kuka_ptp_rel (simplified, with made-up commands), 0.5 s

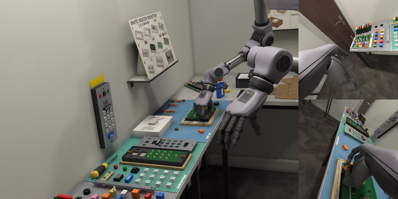R joints -24 17 95 41 -39 -40, 291 -318 32, 0 0 -100, 89 46 0, 10, tips 14 28 109, 22 63 110, 5 43 75, -11 40 66, -27 38 59. L joints 22 23 85 23 -71 -2, 592 424 283, 0 0 -100, -100 0 0, 96, tips 15 12 123, 26 -105 124, 5 -106 125, -16 -106 122, -40 -102 103. Torso joints 734. Base. Camera 1113 1197 706, -31 -90 -30, -93 36 -11

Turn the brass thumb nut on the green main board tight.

R: PTP_REL {A1 -1.36, A2 -1.30, A3 1.09, A4 -1.43, A5 0.33, A6 0.09}
R: GRIP(7.1)
R: SET_thumb({thumb_x 1.1, thumb_y 0.6, thumb_z 0.2})
L: PTP_REL {A1 -0.02, A2 -0.08, A3 0.01, A4 -0.06, A5 0.01, A6 0.02}
